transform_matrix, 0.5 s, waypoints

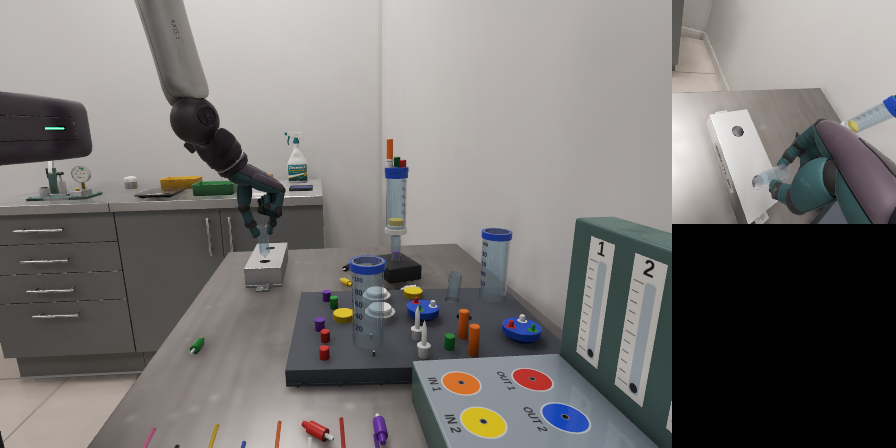R 310 365 106, 2 0 -100, 64 77 1, 6, tips 15 31 124, 16 60 125, 6 45 63, -10 43 56, -22 41 51. Base. Camera 594 -337 290, -19 95 -23, 98 19 -3
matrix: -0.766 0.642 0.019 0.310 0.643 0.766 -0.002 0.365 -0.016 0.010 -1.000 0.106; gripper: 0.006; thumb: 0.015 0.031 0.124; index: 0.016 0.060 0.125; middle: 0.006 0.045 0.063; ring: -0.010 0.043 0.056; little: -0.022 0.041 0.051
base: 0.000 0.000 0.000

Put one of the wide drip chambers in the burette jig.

matrix: -0.766 0.643 0.017 0.310 0.643 0.766 -0.014 0.365 -0.023 0.000 -1.000 0.084; gripper: 0.000; thumb: 0.016 0.046 0.119; index: 0.018 0.046 0.120; little: -0.021 0.041 0.051
